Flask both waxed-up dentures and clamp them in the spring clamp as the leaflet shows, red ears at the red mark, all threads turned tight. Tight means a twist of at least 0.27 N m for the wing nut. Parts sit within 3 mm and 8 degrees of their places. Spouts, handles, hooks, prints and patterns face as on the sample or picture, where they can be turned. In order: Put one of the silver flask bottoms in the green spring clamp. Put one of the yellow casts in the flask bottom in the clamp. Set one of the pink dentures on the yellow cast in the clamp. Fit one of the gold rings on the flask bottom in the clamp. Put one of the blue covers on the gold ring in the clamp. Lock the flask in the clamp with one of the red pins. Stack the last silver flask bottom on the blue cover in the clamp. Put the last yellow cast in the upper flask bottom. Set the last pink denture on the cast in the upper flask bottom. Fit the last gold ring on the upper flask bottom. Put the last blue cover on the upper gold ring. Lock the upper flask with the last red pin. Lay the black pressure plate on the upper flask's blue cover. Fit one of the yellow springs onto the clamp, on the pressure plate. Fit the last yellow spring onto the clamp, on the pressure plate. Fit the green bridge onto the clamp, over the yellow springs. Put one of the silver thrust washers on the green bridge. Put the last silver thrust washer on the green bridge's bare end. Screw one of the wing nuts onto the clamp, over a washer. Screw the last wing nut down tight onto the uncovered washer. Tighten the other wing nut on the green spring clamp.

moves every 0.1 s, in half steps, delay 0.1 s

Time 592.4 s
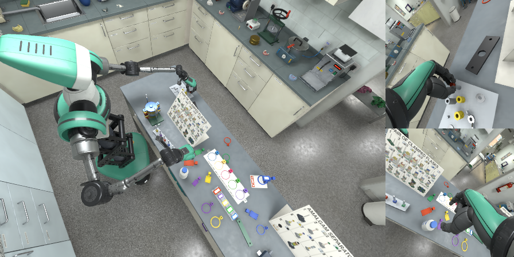C562 R512725329499600500579501561036t515512624i515581625m507544574r490540566l478539559e424703277 L526788487500600499401501515007t515466625i524447626m506443625r490460566l479461559e419735484

Lt501486496i499503498r500500497l501500497
Lt501488496i499504498r500500497
Lm499506498r500500497l501499497
Li499506498r500500497
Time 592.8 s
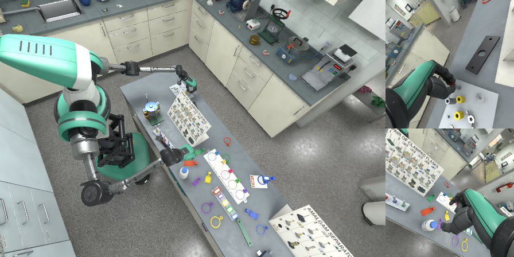C562 R512725329499600500579501561036t515512624i515581625m507544574r490540566l478539559e424703277 L526788487500600499401501515004t516464624i524446625m507443625r490460563l479461557e419735484

Li499505498r500500497l500500498
L500496500m500507497r500500497l500500498
L500478500
L494456500500502500500t500490497r500499498l500499498
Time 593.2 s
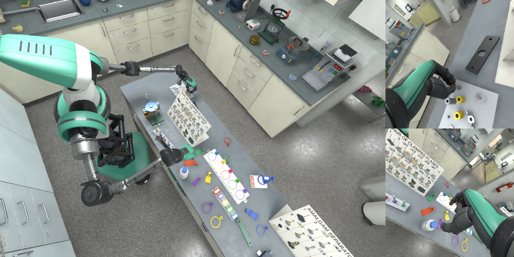C562 R512725329499600500579501561036t515512624i515581625m507544574r490540566l478539559e424703277 L526788487500600499401501515003t516463624i524447625m506443625r490460560l479460554e419735484

L472434494500512498500
L443422488500524500500
L413420480500536500500t500489496r500499499l500499499
L391426477500544502500t501493498i499504499
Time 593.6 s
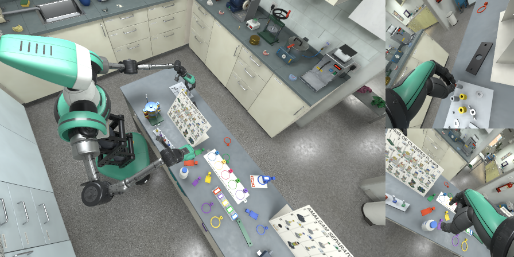C562 R513725329499600500579501561036t515512624i515581625m507544574r490540566l478539559e424703277 L520776486501600500403501523000t515458622i523449624m506448623r490459558l479459552e413736490

L379436474500550502500t501493497m500502499r499499499
L399450477498542502500t500502502i500501501m500501502r500501509l501502508
L447474489498524502500t500502502
Lt500500502
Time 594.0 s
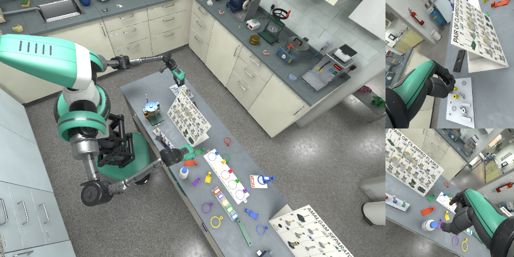C562 R512725329499600500579501561036t515512624i515581625m507544574r490540566l478539559e424703277 L498763481502600500414501551000t515458623i523449625m506448624r490459559l479459553e399739501

Lt500499500
Lt501493497i499504498m500504498r500500499l500500499
Lt501488496i499507498m500506497r500500497l500500497
Lt500496499i500503499m500503499r500500498l501500498
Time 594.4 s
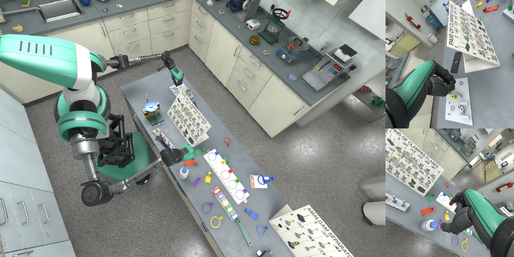C562 R513725329499600500579501561036t515512624i515581625m507544574r490540566l478539559e424703277 L497762480501600500416501554000t515459624i523449625m506449625r490460566l479461559e398739502

L512504505500498494500t500499500i499500500m500499500
L531510510499498484500t500507500i500492500m500491500r500500501l500500501
L553520517500494474500t500514500i500485500m500484500r500500502l500500502
L571526523500492466500t500515500i501484500m500485500
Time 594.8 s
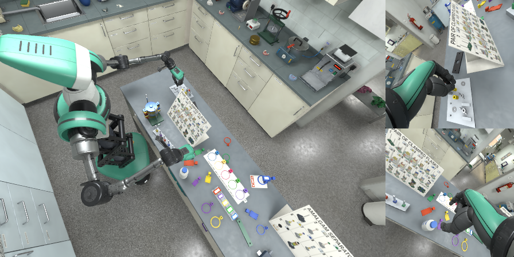C562 R512725329499600500579501561036t515512624i515581625m507544574r490540566l478539559e424703277 L500763481506600499416505553000t515459624i523448625m506448625r491460564l479461557e398739501

L577532523500490464500i500490500
L571536523500490466500l500500501
L549536515500492474500
L528532508499496484500
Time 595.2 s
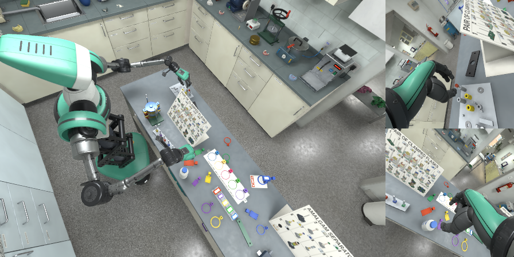C562 R512725329499600500579501561036t515512624i515581625m507544574r490540566l478539559e424703277 L515769486528596500416525548026t515474624i524433625m506433625r491460566l479461559e401743496

L510520503
L502508502
hold
hold
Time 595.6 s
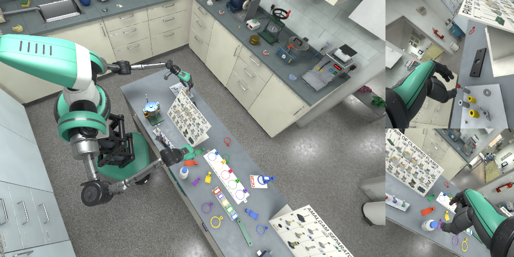C562 R512725329499600500579501561036t515512624i515581625m507544574r490540566l478539559e424703277 L519773487535594500417531546026t515474624i524433625m506433625r491460566l479461560e401745494

L500508496506498496500
L501518492512496495500
L503526490512496495500
L507528492508498497500
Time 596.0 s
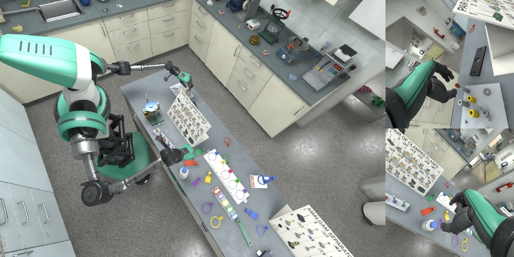C562 R512725329499600500579501561036t515512624i515581625m507544574r490540566l478539559e424703277 L519775487537593505417530546026t515474624i524433625m506433625r491460566l479461560e400746494

L508528499
L508522501
L506510502
hold
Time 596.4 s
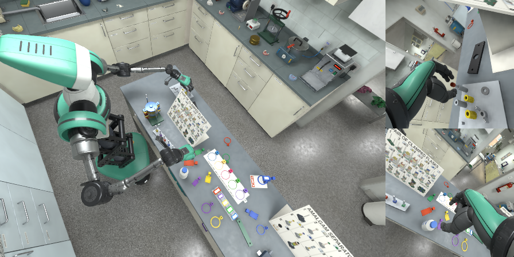C562 R512725329499600500579501561036t515512624i515581625m507544574r490540566l478539559e424703277 L521781486538592508417530547026t515474624i524433625m506433625r491460566l479461560e400747492

hold
Lt500498500i500502500m500502500
Lt500496500i500504500m500504500
Li500504500
Lt500496500i500505500m500504500
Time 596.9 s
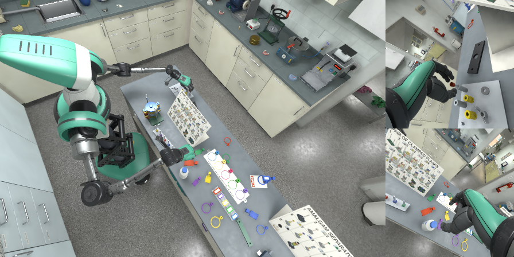C562 R512725329499600500579501561036t515512624i515581625m507544574r490540566l478539559e424703277 L521781486538592508417530547023t515473624i524435625m506435625r491460566l479461560e401747492

Lt500497500i500505500m500504500
Lt500497500i500505500m500504500
Lt500497500i500505500m500504500
Lt499497500i500505500m500504500
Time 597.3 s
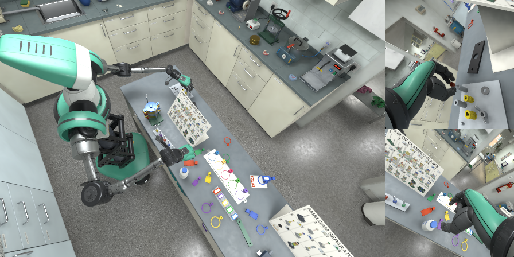C562 R512725329499600500579501561036t515512624i515581625m507544574r490540566l478539559e424703277 L521781486538592508417530547012t516468624i524441625m506440625r491460566l479461560e401747492

Lt499497500i500505500m500504500
Lt500497500i500505500m500505500
Li499502499m500501499
Lt501491497i499503498m500503498r499500498l500500498
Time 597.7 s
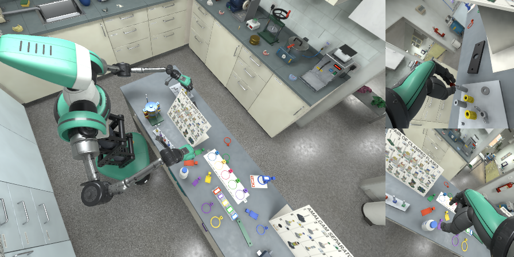C562 R512725329499600500579501561036t515512624i515581625m507544574r490540566l478539559e424703277 L521781486538592508417530547007t515466624i524446626m506444626r491460566l479461560e401747492

Lt502484494i498505497m499506496r500500497
Lt501486495m499506497r500500497l501500497
Lt501491497i499505498m499505498r500500497
Lm500505498r500500497l501500498
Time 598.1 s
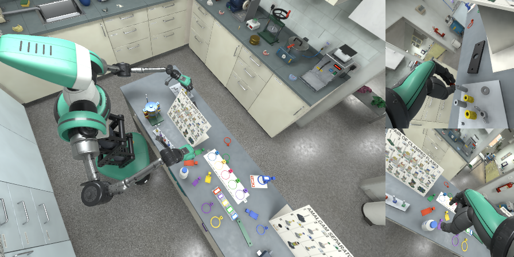C562 R512725329499600500579501561036t515512624i515581625m507544574r490540566l478539559e424703277 L521781486538592508417530547004t516463623i523446625m506444625r490460563l479461557e401747492

Lt500492497r500500497l500500498
Lr500500497l500500498
hold
Lr500499497l500499498
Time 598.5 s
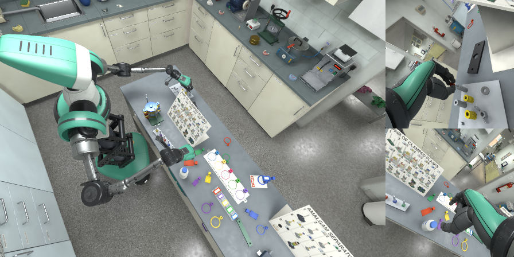C562 R512725329499600500579501561036t515512624i515581625m507544574r490540566l478539559e424703277 L521781486538592508417530547004t516464623i524447625m506444625r490460560l479461555e401747492

L496492500
L494484498
L494478498r499499499l500499498
L494478500
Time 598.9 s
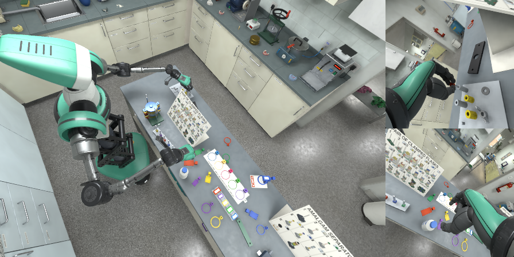C562 R512725329499600500579501561036t515512624i515581625m507544574r490540566l478539559e424703277 L520779486538592508417530547004t516464623i524447625m506444625r491459557l479460553e400747493

L494480500
L494486500m500506498r500498499l500499499
L496492500
hold
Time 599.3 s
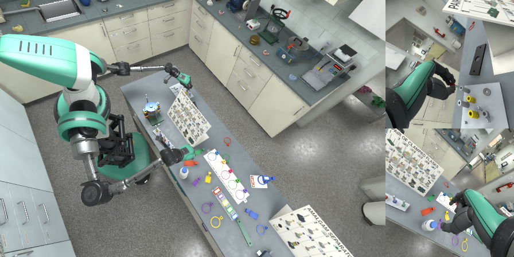C562 R512725329499600500579501561036t515512624i515581625m507544574r490540566l478539559e424703277 L519775486538592508417530547004t516464623i524447625m506444625r490458556l478458551e399747494

hold
hold
L488484497500504500500
L472468494500508502500
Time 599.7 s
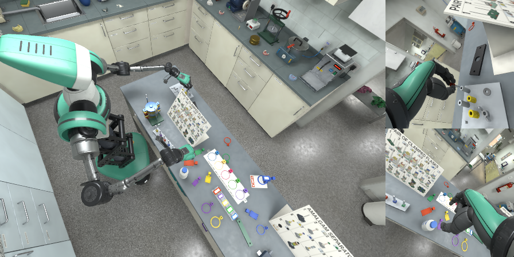C562 R512725329499600500579501561036t515512624i515581625m507544574r490540566l478539559e424703277 L518774485538592508417530548004t516464623i524447625m506444625r490457556l478458551e398747494

L441454488500520506500
L413450480499530510500t499490497m499506497
L391444477499538512500t499488496i499505498m499507496
L382444472501542514500t500486496i498506498
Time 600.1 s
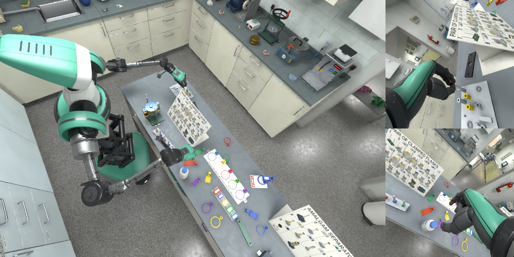C562 R512725329499600500579501561036t515512624i515581625m507544574r490540566l478539559e424703277 L505766482535594503424526559004t515464623i524447625m506444625r490457556l478458550e392745500

L378446468501546514500t500486495m500508496
L380450460501546514500
L383454446503548514500
L388460433505548516500
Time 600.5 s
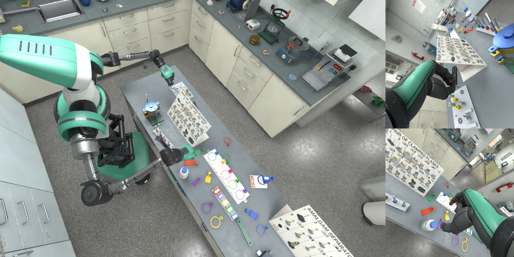C562 R512725329499600500579501561036t515512624i515581625m507544574r490540566l478539559e424703277 L480755475526596495444519581003t515463623i523447625m506444625r490457556l478458550e380740508

L397468417505548516500
L408478404505548514500
L419486391507546512500
L429492383507544512500
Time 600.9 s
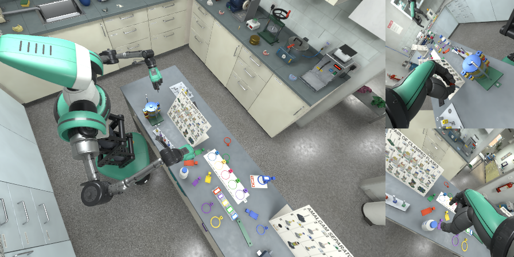C562 R512725329499600500579501561036t515512624i515581625m507544574r490540566l478539559e424703277 L458749454514599493476510597003t515463623i523447625m506444625r490457556l478458550e379738511

L437498382507542512500
L443504386507540510500
L450512403508534507500
L461518425506526504500
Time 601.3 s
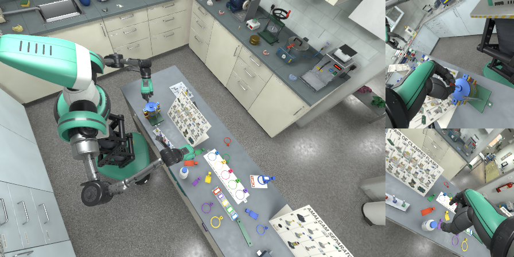C562 R512725329499600500579501561036t515512624i515581625m507544574r490540566l478539559e424703277 L447750434506600496501504600003t515463623i523447625m506444625r490457556l478458550e388740506

L477522456504514502500
L489522481500506502500t499489496i499505498m500508496
L498516496t498492498i500504499m500506497
L500508500
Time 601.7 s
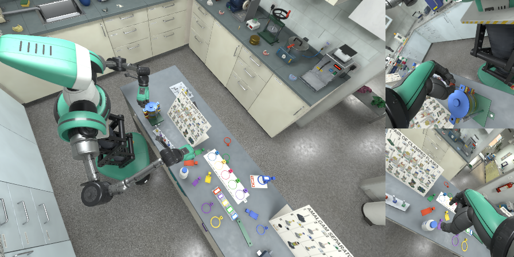C562 R512725329499600500579501561036t515512624i515581625m507544574r490540566l478539559e424703277 L442755426504600498510502599004t515464624i524447625m506444625r490457556l478458550e392743501

Lt499491497i499503499
Li499502499
hold
hold
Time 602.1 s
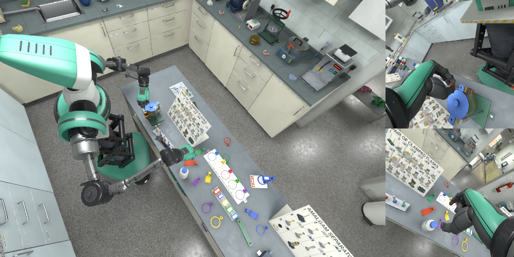C562 R512725329499600500579501561036t515512624i515581625m507544574r490540566l478539559e424703277 L442755426504600498510502599004t514464624i524447625m506444625r490457556l478458550e392744501

L500500500
L500504500502500502500
L500508498506500504500t500490497i499503499m500507497
L500510498506500504500t500489497i499504499m499508497
L500512498506500502500t500488496m499508496
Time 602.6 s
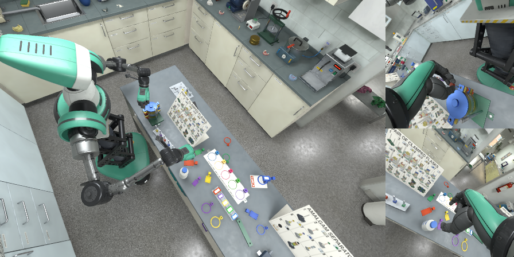C562 R512725329499600500579501561036t515512624i515581625m507544574r490540566l478539559e424703277 L442756426503600499510500599004t514464624i524447625m506444625r490457556l478458550e393744501

L498512500m499509496
L498510500
L498510502
L500512502
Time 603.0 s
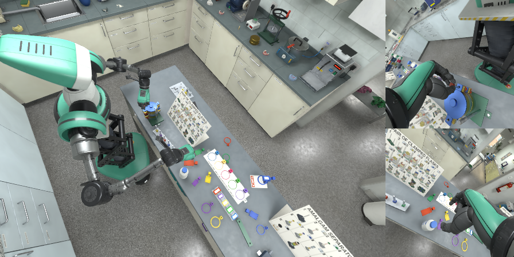C562 R512725329499600500579501561036t515512624i515581625m507544574r490540566l478539559e424703277 L442758425502600502510498599003t514464624i524448625m505444625r490457556l478458550e393744501

L500498500t501486496i499505498m500510496
Lt501485495i499506498m500510495
L502500500
hold
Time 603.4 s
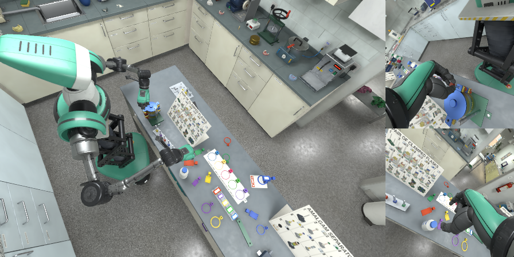C562 R512725329499600500579501561036t515512624i515581625m507544574r490540566l478539559e424703277 L442758425502600502510498599002t515463624i524448625m506444625r490457556l478458550e393744501

hold
hold
L500498500500500502500
L502498500498500502500
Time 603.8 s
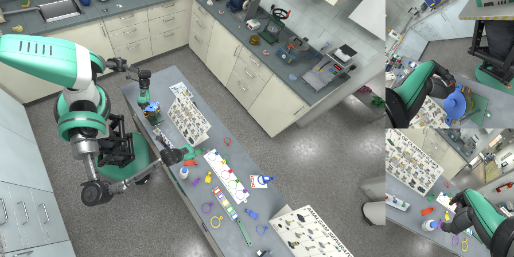C562 R512725329499600500579501561036t515512624i515581625m507544574r490540566l478539559e424703277 L442758425502600502510498599002t515463624i524448625m506444625r490457556l478458550e393744501

L502498502496500502500
L502500502
L502502504
hold
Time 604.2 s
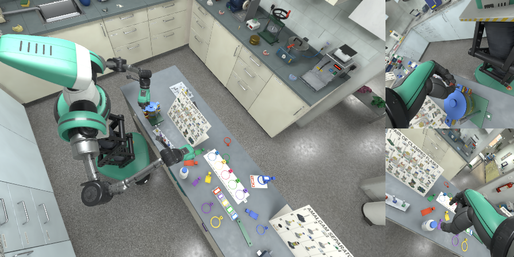C562 R512725329499600500579501561036t515512624i515581625m507544574r490540566l478539559e424703277 L442758426500600500510500599002t515463624i524448625m506444625r490457556l478458550e393744501

L498500502
L496500500
L496500498
L498500496
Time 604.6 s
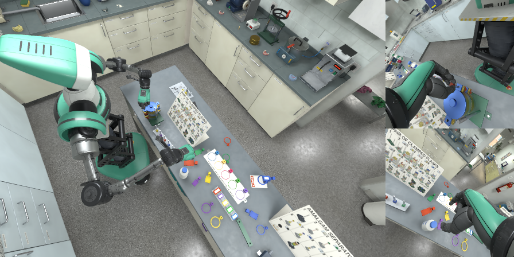C562 R512725329499600500579501561036t515512624i515581625m507544574r490540566l478539559e424703277 L442758426501600500510500599002t515463624i524448625m506444625r490457556l478458550e392744501

L500500496
L504500498
L504500500
L504500502
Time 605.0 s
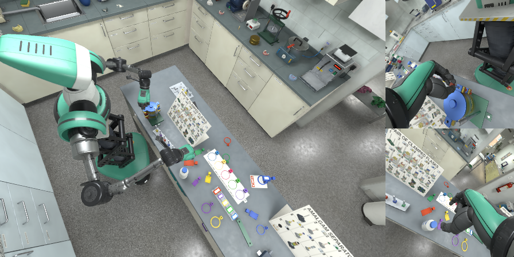C562 R512725329499600500579501561036t515512624i515581625m507544574r490540566l478539559e424703277 L442759425501600500510500599002t515463624i524448625m506444625r490457556l478458550e393744500

L500500504
L498504504
L496508502
L498510500
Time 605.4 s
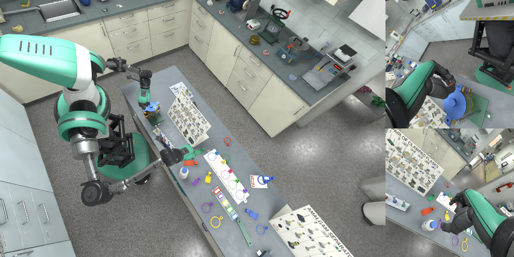C562 R512725329499600500579501561036t515512624i515581625m507544574r490540566l478539559e424703277 L443759426501600500510500599002t515463624i524448625m506444625r490457556l478458550e392744501

L498512500
L500512500
L500512502
L500512502
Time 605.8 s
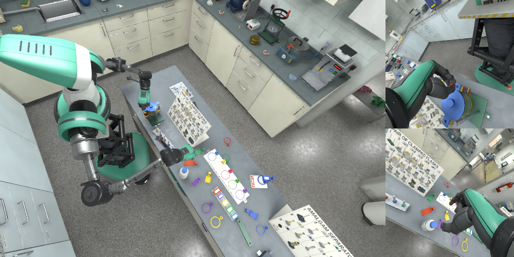C562 R512725329499600500579501561036t515512624i515581625m507544574r490540566l478539559e424703277 L442761426501600500510500599002t515463624i524448625m506444625r490457556l478458550e391745501

L498512500
L498512500
L500512500
L500512500
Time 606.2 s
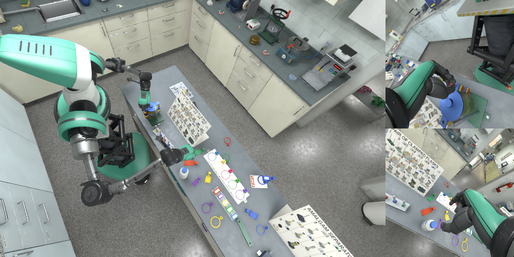C562 R512725329499600500579501561036t515512624i515581625m507544574r490540566l478539559e424703277 L442764426501600500510500599002t515463624i524448625m506444625r490457556l478458550e390745501

L500500500500500500500
hold
hold
hold
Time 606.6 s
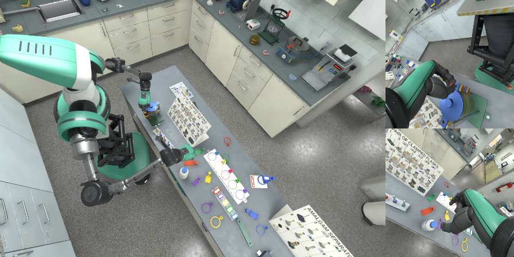C562 R512725329499600500579501561036t515512624i515581625m507544574r490540566l478539559e424703277 L442764426501600500510500599002t515463624i524448625m506444625r490457556l478458550e390745501

hold
hold
hold
L500496500
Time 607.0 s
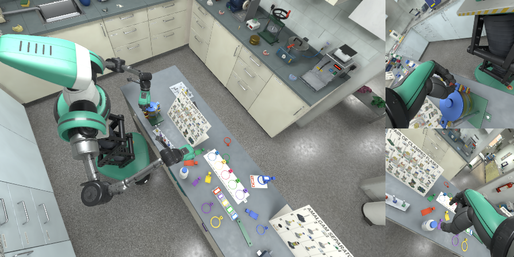C562 R512725329499600500579501561036t515512624i515581625m507544574r490540566l478539559e424703277 L442764426501600500510500599002t515463624i524448625m506444625r490457556l478458550e390745501

L500494500
L500494500
hold
hold
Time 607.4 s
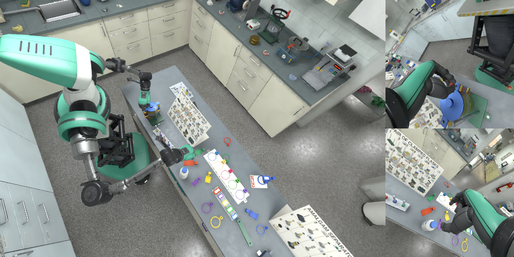C562 R512725329499600500579501561036t515512624i515581625m507544574r490540566l478539559e424703277 L442763426501600500510500599002t515463624i524448625m506444625r490457556l478458550e390745501

hold
L498498500502500498500
L496498500503500492500
L496500500503500488500
L496502500503500488500
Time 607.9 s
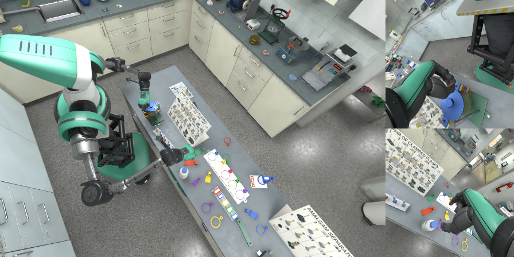C562 R512725329499600500579501561036t515512624i515581625m507544574r490540566l478539559e424703277 L442763426504600501510498599002t515463624i524448625m506444625r490457556l478458550e390745501

L496504500503500490500
L498508500
L500512500
L500512500
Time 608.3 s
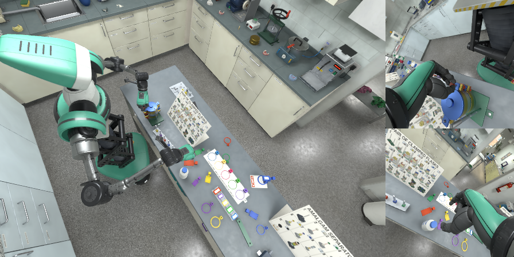C562 R512725329499600500579501561036t515512624i515581625m507544574r490540566l478539559e424703277 L442764426510599502510497599002t515463624i524448625m506444625r490457556l478458550e387745502

L500498500
L500498502
Li498506497m500511495
hold
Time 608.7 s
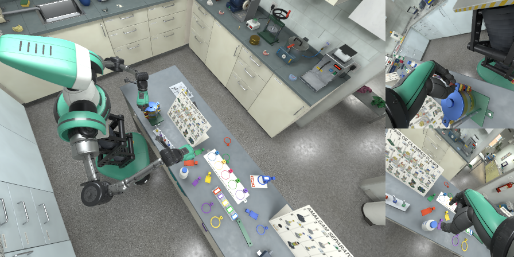C562 R512725329499600500579501561036t515512624i515581625m507544574r490540566l478539559e424703277 L442764426510599502510497599002t515463624i524449625m506444625r490457556l478458550e387745502

hold
hold
L502500500500500502500
L504498502498500506500
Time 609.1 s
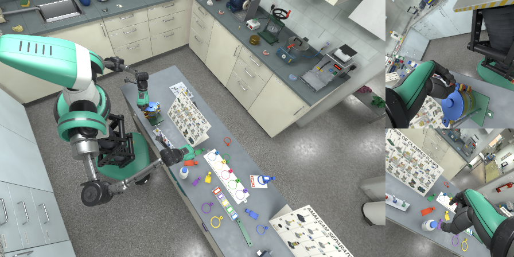C562 R512725329499600500579501561036t515512624i515581625m507544574r490540566l478539559e424703277 L442764426509600502510497599002t515463624i524448625m507443625r490457556l478458550e388745502

L506498502497500508500
L506500504500500506500t501488496i498504498m499510495
L504502504
L500502502t500491497i498503499m499509496
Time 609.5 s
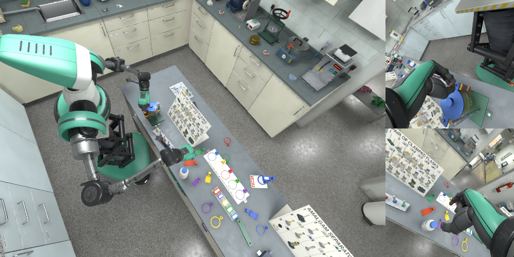C562 R512725329499600500579501561036t515512624i515581625m507544574r490540566l478539559e424703277 L443764426505600502510498599003t515463624i524448625m506444625r490457556l478458550e389745502

L496502502t500490497i499504499
L494502500t500488496i499506498m500510495
L496502496t500486495
L500502494t501485495i498506498m500511495
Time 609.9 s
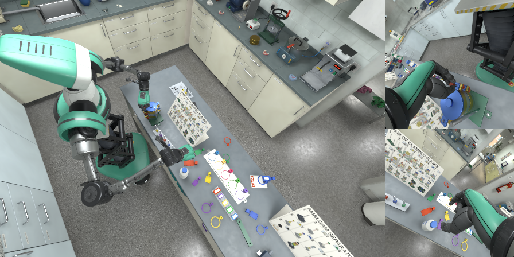C562 R512725329499600500579501561036t515512624i515581625m507544574r490540566l478539559e424703277 L442764426505600502510498599003t515464624i524448625m506444625r490457556l478458550e388745502

L502502496
L504502498
L506502500
L504502504
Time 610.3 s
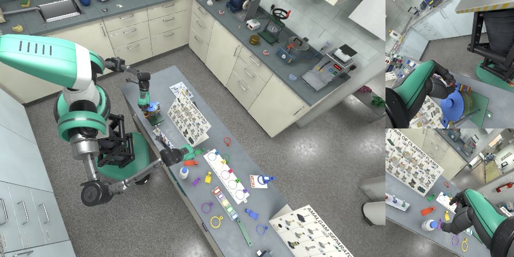C562 R512725329499600500579501561036t515512624i515581625m507544574r490540566l478539559e424703277 L443764426505600502510498599003t515464624i524448625m507444625r490457556l478458550e389745501

L502504506
L498508502
L498514500
L502500502
